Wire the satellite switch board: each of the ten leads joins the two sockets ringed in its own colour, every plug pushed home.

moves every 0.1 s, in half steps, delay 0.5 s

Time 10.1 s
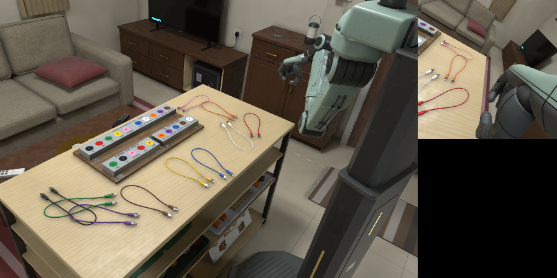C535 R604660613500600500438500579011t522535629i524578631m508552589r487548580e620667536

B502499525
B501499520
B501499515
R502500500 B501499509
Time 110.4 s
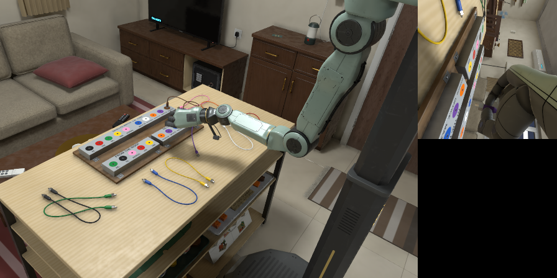C535 R476697566447547570417486446000t522542629i525567631m508554576r486552567e595656489

R491532514499498488500
R485534519501500486500
R483528523501500488500
R483522523t501507497i501494497
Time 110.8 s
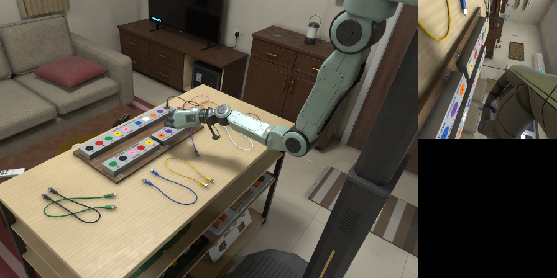C535 R475697566446545571417488445000t522542629i525567631m508554576r486552567e594656489

R487516521t501508496i502493496
R491510514t501507497i501494497
R494508508t501505497i501495497
R496508504t500505498
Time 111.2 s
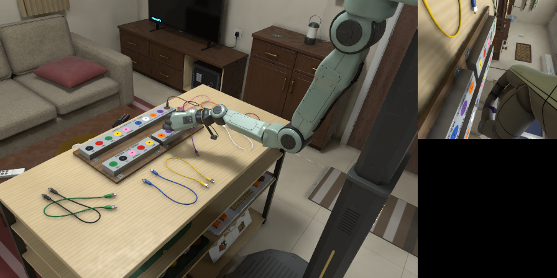C535 R473703570450549571417495445000t522542629i525567631m508554576r486552567e590655493

R500510500500500498500i501496498
R500508500
R500508500
hold
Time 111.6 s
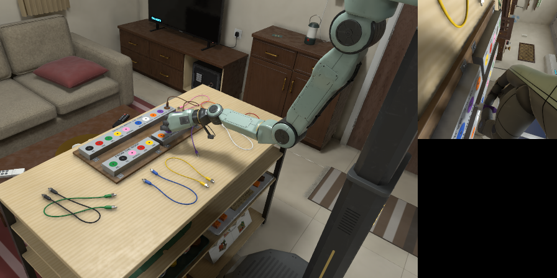C535 R470707573450550571417496445000t523542629i525567631m508554576r486552567e585653497

R500504500
R500504500
hold
Rt502506497i501494497
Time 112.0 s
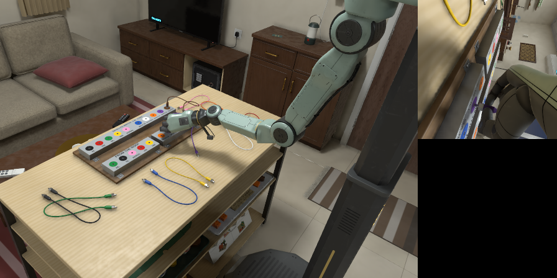C535 R470709574451551571417497445000t522542629i525567631m508554576r486552567e584653498

Rt502507497i501493497
Rt502510495i501491495r500500501
Rt502514493i502486492
R500504500t503517491i503484490
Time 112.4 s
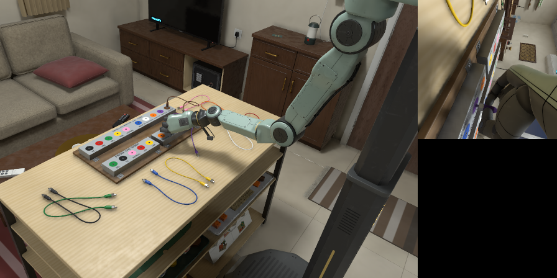C535 R470709574451551571417497445000t522542629i525567631m508554576r486552567e584653498

R502508500
R506512502
hold
hold
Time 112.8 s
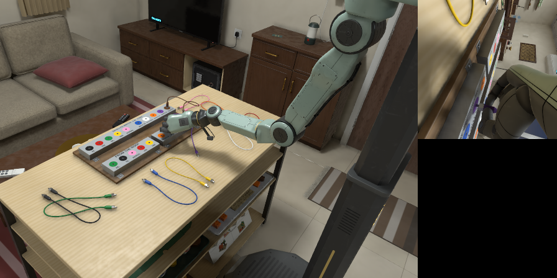C535 R470709574451551571417497445000t522542628i525567631m508554576r486552567e584653498

hold
hold
hold
R502510502t506518490i503481487
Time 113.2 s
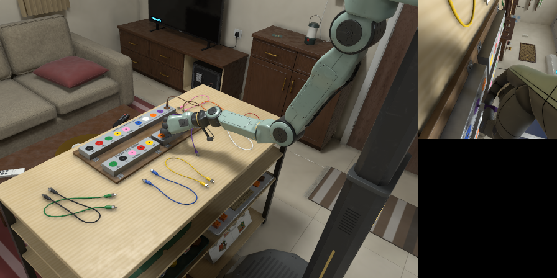C535 R470710574451550571417496444000t520544628i526568632m508554576r486552568e584653499

R504514504t506519489i503479486
R504518504
R504520502t507520489i505480486
R504522504
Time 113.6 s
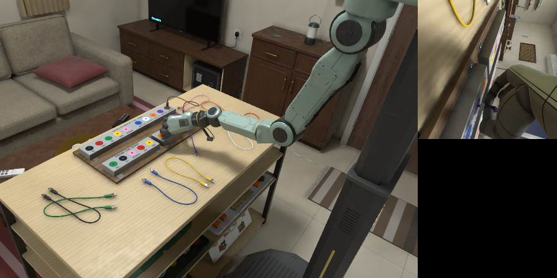C535 R470710574451551571417496445000t520544628i526568632m508554576r486552568e584653499

R504522504
Rt505519489
hold
R502512502
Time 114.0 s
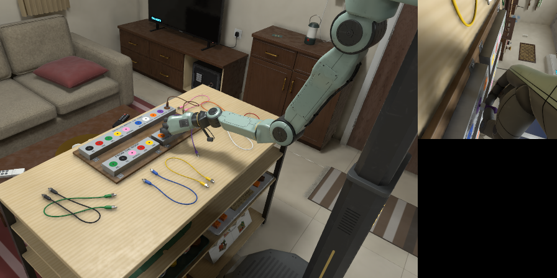C535 R470711574450550571417496445000t520544628i524568631m508554576r486552568e583652499

R502506502
hold
R502506502
hold
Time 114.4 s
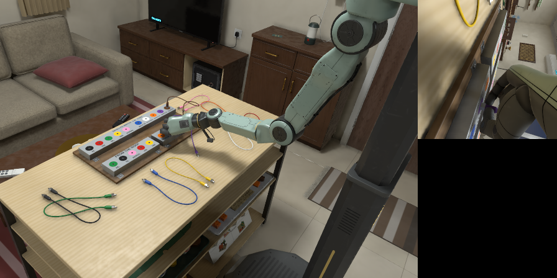C535 R470712574450550571417496445000t520544627i524568631m508554576r486552568e583652500

hold
R502502502t505516492i504482489r500500499
R502498500t504512495i503486492m500501499
R502494500t503507497i502490495
R502488500t502505497i501492495
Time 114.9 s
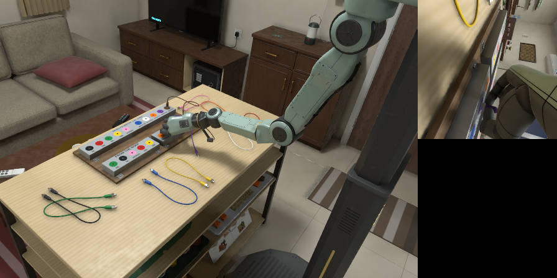C535 R470712574451551571417496445000t520544627i524568631m508554576r486552568e583652499

R502484500t501504498i500493496
R502480502t501503498i501495497
Ri501496498m500499501r500500501
Rt499502499m500499502
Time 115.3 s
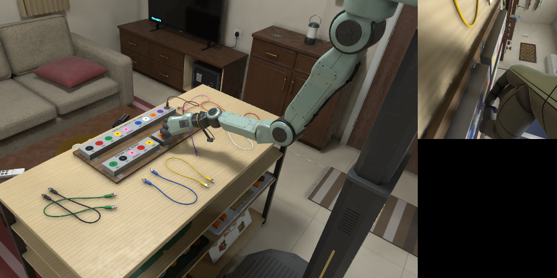C535 R470712574451551571417496445000t521544628i525568632m508554575r486552567e584653499

Ri501497498m500499503r500499502
Ri500497498m500499503r500499503
Rt499501499m500499503r500499503
Ri500497499m500500503r500499503
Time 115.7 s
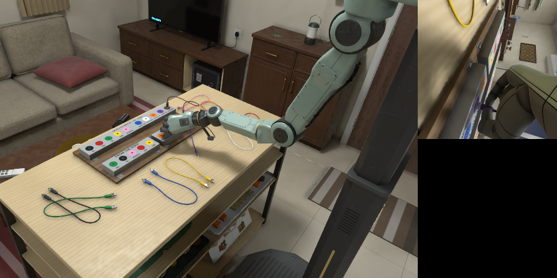C535 R471709574451551571417497444000t523543628i524568631m508555575r486552567e585653498

R502500500i500498499m500500502
Rt500501500i500499500m500500499r500500499
Rt501500500i500501500
Rt500499500
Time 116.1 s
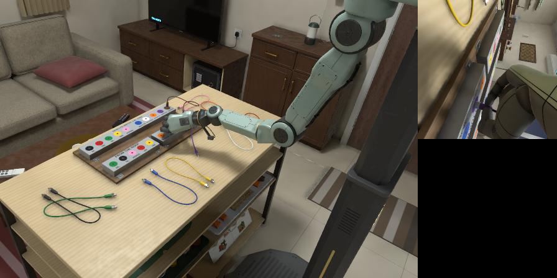C535 R471709574451551571417497444000t523543628i525568631m508553578r486551570e585653498

Ri500501500
Rt500498500i500501500
Rt500496500i500503499
Rt500497500i499504499
Rt500499500
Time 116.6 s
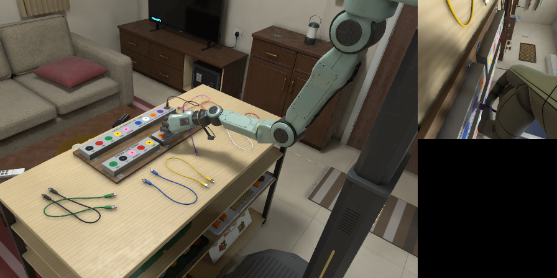C535 R471709574451551571417497445000t523542628i524569631m508553579r486550570e585653498

Rm500500505r500499504
R502500496t500499500i500502500m500500507r500499506
R511494483m500500507r500499507
R522486469m500500506r500499505
R526470459m500500503r500499504
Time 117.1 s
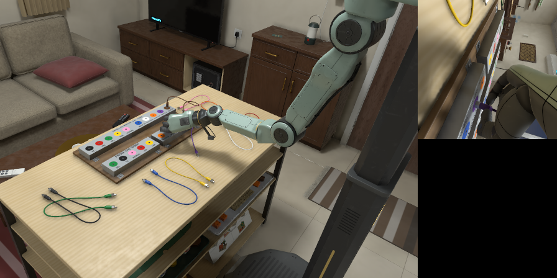C535 R471709574451551571417497445005t523539628i524573630m508553579r486550570e585653498

R531460456m500500503
R530464464
R528476474496500500500
R519488485486500495500
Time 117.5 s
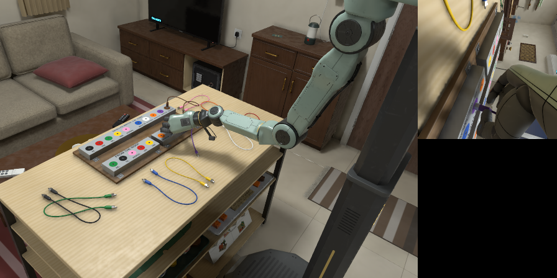C535 R472708572451551571417497445006t523538628i524575630m508552586r486549577e586654497

R512498497478502491500
R510502503473504486500
R512506501469506484500
R512506501467506484500
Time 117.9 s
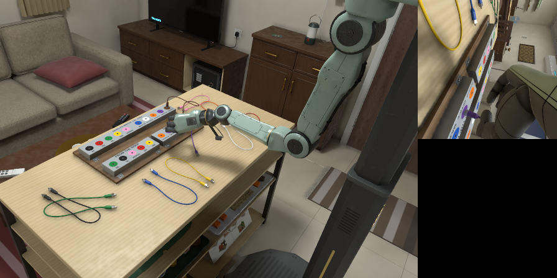C535 R479701563451551570417497444007t522538628i524575630m508552589r487548580e595656488

R514508501467506484500
R516512501467504484500
R516512501467504486500
R516514503467506484500
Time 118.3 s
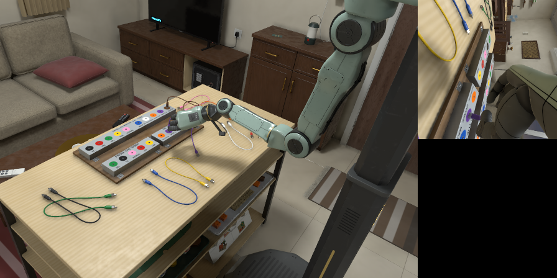C535 R483701561457566561415494447007t522538628i524575630m508552590r487548580e596656488

R516514503467504484500
R516512501467504484500
R516512501467504484500
R516512501467506484500
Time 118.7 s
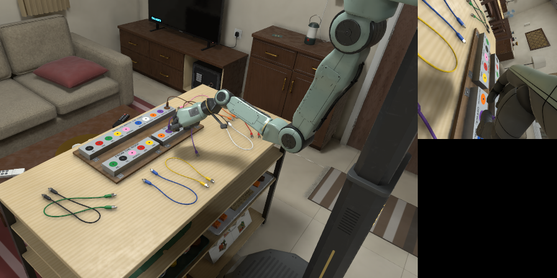C535 R486704561467584544413491452007t522538628i524575630m508552590r487548580e592655493

R516514503467506484500
R516514503467504484500
R516514501467504486500
R516514501467504486500
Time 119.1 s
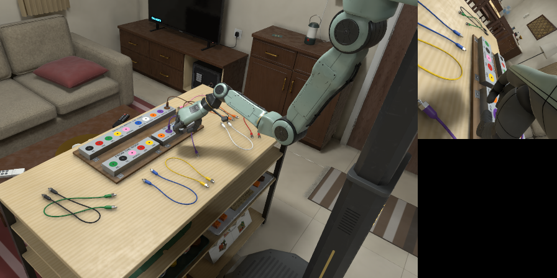C535 R490707560479595522410490458007t522538628i524575630m508552590r487548580e586653500

R516514501467504484500
R516512501467506484500
R516514501467506484500
R516514501469504484500
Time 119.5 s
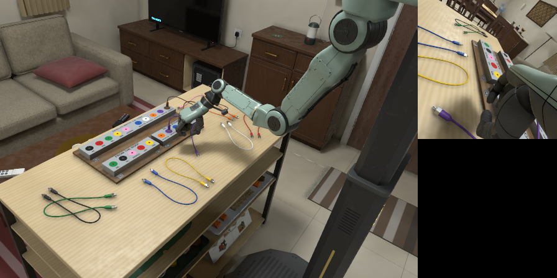C535 R495711559491600497407491464007t522538628i524575630m508552590r487548580e581649509

R516514503473504486500
R512510501477502489500
R508506500482502493500
R506504500490502495500
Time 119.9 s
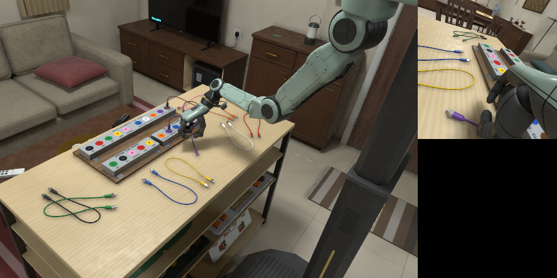C535 R499714558502596472405493470007t522538628i524575630m508552590r487548580e576644520

hold
hold
R505512482502498500500
R510526465502496500500
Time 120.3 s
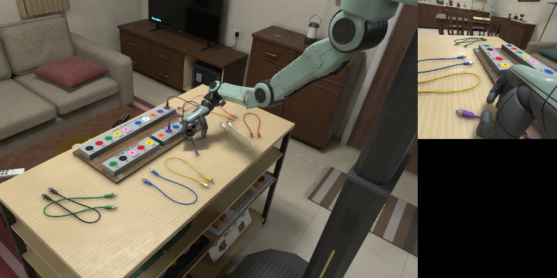C535 R502716558510588453404496473007t522538628i524575630m508552590r487548580e570634532

R515534455502496500500
R512532459502496500500
R510530471
R505526484
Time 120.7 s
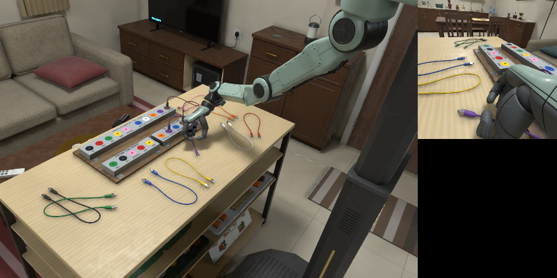C535 R503717557510586451404496474007t522538628i524575630m508552590r487548580e568631535

R502522494
R500518500
R500512500
Rt498500501i500499500
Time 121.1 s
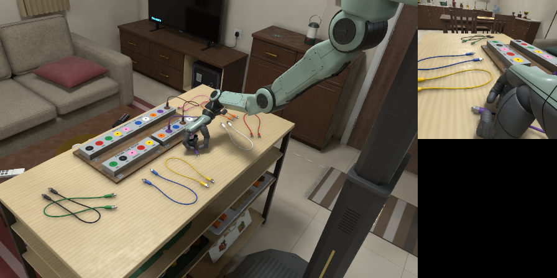C535 R505724548512587452404497471007t522538628i524575630m508552590r487548580e571638528

Rt498503502i500496501
hold
Rt498503501i500496500
Rt497503501i500495500
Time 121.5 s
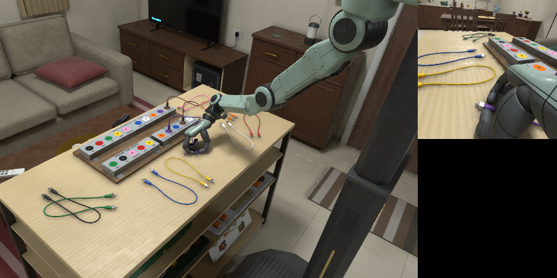C535 R506727547512587452404497471006t524538627i524575630m508552590r487548580e570637529

hold
Ri500495501
Rt497500500i500498499
Rt498505498i501494497m500500497r500501498
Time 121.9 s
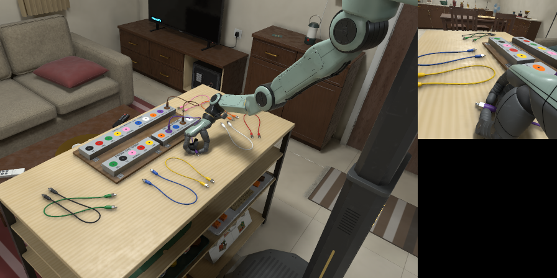C535 R506727548512587452404497471003t525540628i524572631m508552590r487548580e570636529

Rt499509496i502491495m500499496r500500496
R500508496t499511496i502490495
R500500496m500500496r500500497
R500492496t499511496m500500496r500500497
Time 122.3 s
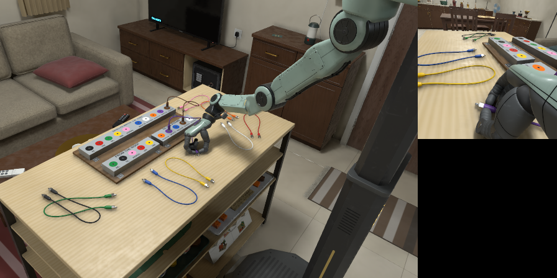C535 R506727548512587452404497471001t525540629i524568631m508552590r487548580e570636529

R498484496m500500496r500500497
R500476498t500507497i501494497m500500496r500501497
R502472500t500504498i501496498m500500496r500501497
R502472500m500500496r500501497
